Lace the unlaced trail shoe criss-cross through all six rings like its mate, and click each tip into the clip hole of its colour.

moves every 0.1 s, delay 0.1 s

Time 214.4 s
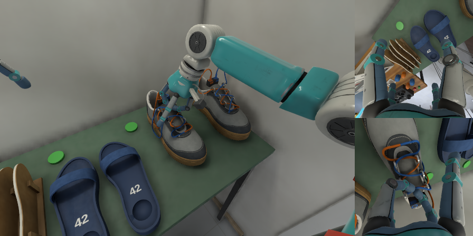C544 R494584353464593506414464536000t500494612i585500618m500507612r418500619e566539301 L421537303500600499580500559126t500573623i573500623m500427623r427500623e391480238 E464544

hold
hold
hold
hold
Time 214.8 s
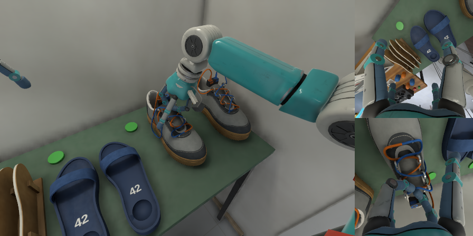C544 R494584353467594509413466535000t500494612i585500618m500507612r418500619e566539300 L421537303500600499580500559126t500573623i573500623m500427623r427500623e391480238 E464544

hold
hold
hold
R499497497497501502500
R498495495494502505500
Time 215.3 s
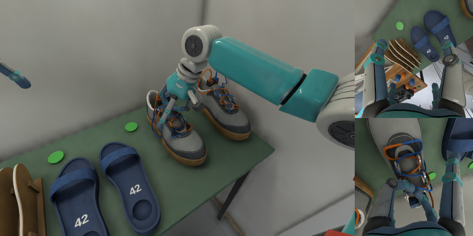C544 R494584353467594509413466535000t500494612i585500618m500507612r418500619e566539300 L421537303500600499580500559126t500573623i573500623m500427623r427500623e391480238 E464544

R498495495492503506500
R498495495492503505500
R498494495493502504500
R498493494494502504500
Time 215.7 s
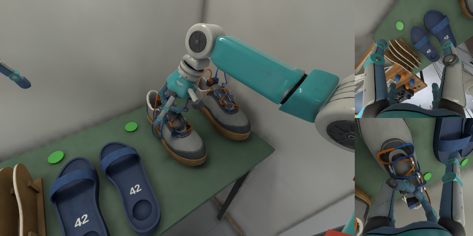C544 R493583351460592501417463542000t500494612i585500618m500507612r418500619e565539300 L421537303500600499580500559126t500573623i573500623m500427623r427500623e391480238 E464544

R498493494494502503500
R499493494494502502500
R500495496496501502500
hold
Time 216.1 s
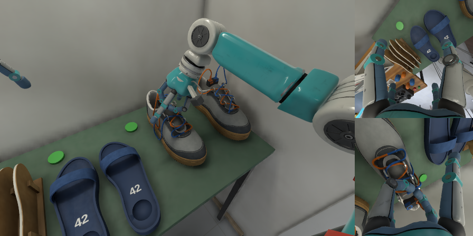C544 R492580349456590494420464548000t500494612i585500618m500507612r418500619e565539300 L421537303500600499580500559126t500573623i573500623m500427623r427500623e391480238 E464544

hold
hold
hold
hold
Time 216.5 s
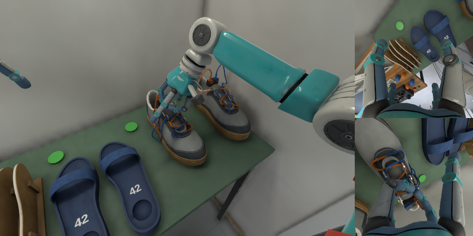C544 R492580348455589493421464549000t500494612i585500618m500507612r418500619e565540300 L421537303500600499580500559126t500573623i573500623m500427623r427500623e391480238 E464544

hold
hold
hold
hold
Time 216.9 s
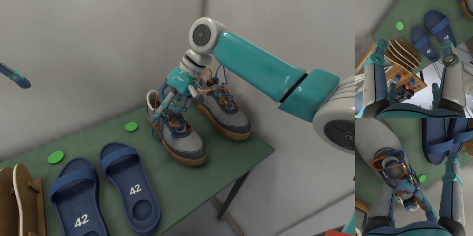C544 R492580348455589493421464549000t500494612i585500618m500507612r418500619e565539300 L421537303500600499580500559126t500573623i573500623m500427623r427500623e391480238 E464544

hold
hold
hold
hold
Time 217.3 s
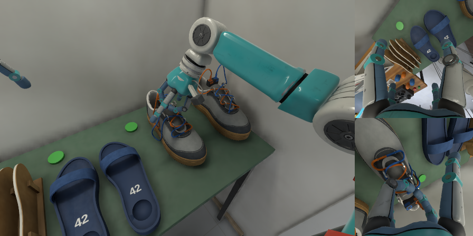C544 R492580348455589493421464549000t500494612i585500618m500507612r418500619e565539300 L421537303500600499580500559126t500573623i573500623m500427623r427500623e391480238 E464544

hold
R500502502504500498500
R500505504508501496500
R500506505510501495500
R501505504509501496500
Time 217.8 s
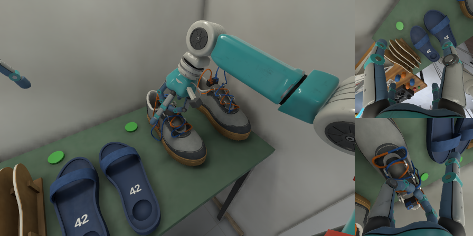C544 R492582350459591500419463546000t500494612i585500618m500507612r418500619e565540299 L421537303500600499580500559126t500573623i573500623m500427623r427500623e391480238 E464544

R502503505507503499500
R503502506505506502500
R503501506504507503500
R503500505504507503500e500504489
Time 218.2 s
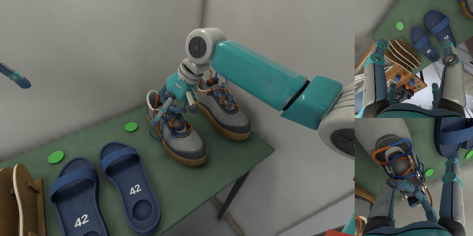C544 R492584353460591511422459547000t500494612i585500618m500507612r418500619e566540297 L421537303500600499580500559126t500573623i573500623m500427623r427500623e391480238 E464544

R502499503
hold
R500498500501500500500
hold
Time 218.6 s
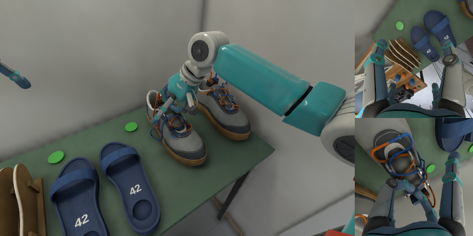C544 R493584354458590516425456550000t500494612i585500618m500507612r418500619e566542295 L421537303500600499580500559126t500573623i573500623m500427623r427500623e391480238 E464544

hold
R501499499
hold
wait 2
R500499500502507502500
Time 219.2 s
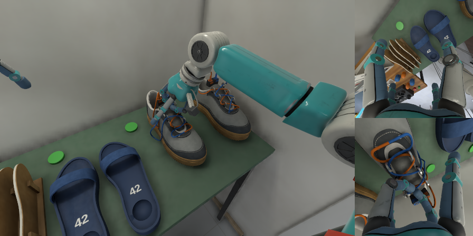C544 R493584354458589516425456550000t500494612i585500618m500507612r418500619e566542294 L421537303500600499580500559126t500573623i573500623m500427623r427500623e391480238 E464544

R499499501504513504500
R499499501504515504500
R499499501504515504500
R499499501505515504500
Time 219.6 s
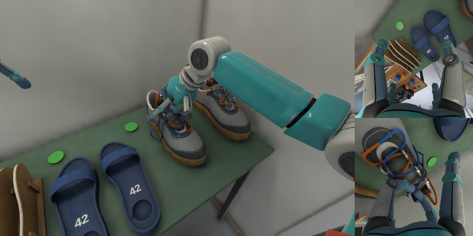C544 R492584355458586528437450560000t500494612i585500618m500507612r418500619e565543289 L421537303500600499580500559126t500573623i573500623m500427623r427500623e391480238 E464544

R500499501505515504500
R500499502505513502500
R501500502506511500500
R502500502506509498500
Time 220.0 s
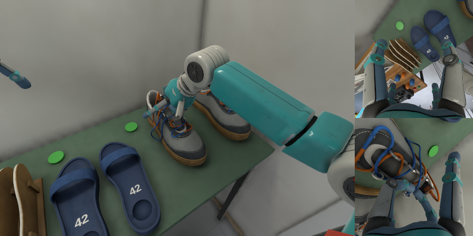C544 R492584357462582543452443567000t500494612i585500618m500507612r418500619e562545281 L421537303500600499580500559126t500573623i573500623m500427623r427500623e391480238 E464544

R502500501505509499500
R502500501501507503500
R503499501497505507500
R504499502495504509500
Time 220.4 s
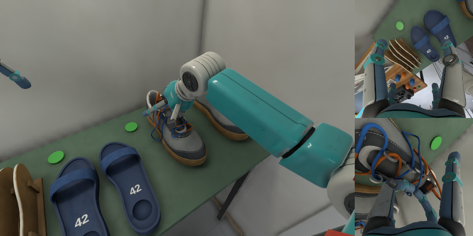C544 R493585357466580550461440570000t500494612i585500618m500507612r418500619e559546277 L421537303500600499580500559126t500573623i573500623m500427623r427500623e391480238 E464544

R503499501494503509500t500505497i503500498
R502499500497501506500t500502497i504500497m500496496r496500497
R501499500499500502500t500497499i506500495m500501498r492500494
Rt500494499i510500492m500505499r490500493
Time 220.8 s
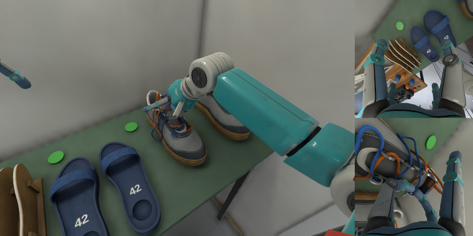C544 R494585358459579547470440575001t500493612i586500617m500507612r416500618e560546276 L421537303500600499580500559126t500573623i573500623m500427623r427500623e391480238 E464544

Rt500494500i510500492m500506500r489500492
Rr492500494
Ri503500497
Ri502500498
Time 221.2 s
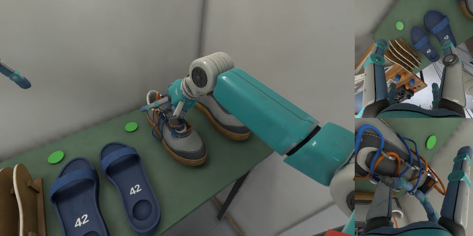C544 R494585358459579546470441575012t500487611i595500609m500512611r405500610e560546277 L421537303500600499580500559126t500573623i573500623m500427623r427500623e391480238 E464544

R501497499i501500499
R503491500496498501500
R507485502492496501500
R511485506488493502500
